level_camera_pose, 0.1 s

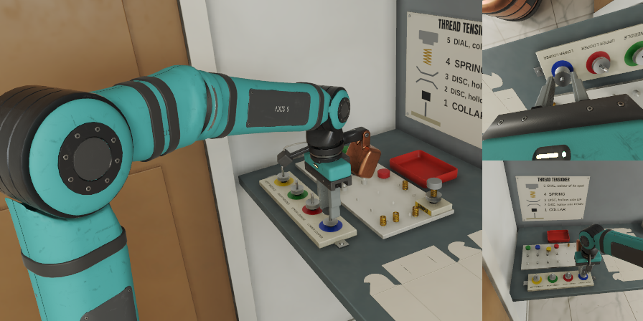R 113 541 847, 0 100 0, -34 0 94, 31. Camera 600, -6 43 90, 99 14 0
R528635462500600500466500594031

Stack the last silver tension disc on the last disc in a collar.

R528637462500600500466500594025
